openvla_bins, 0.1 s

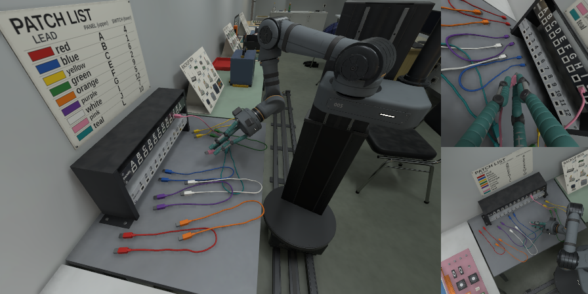R -25 7 772, -79 61 1, -44 -55 -71, 16. Base. Camera 576, -1 -77 -63

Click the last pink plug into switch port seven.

120 126 126 128 139 136 0 128 128 128
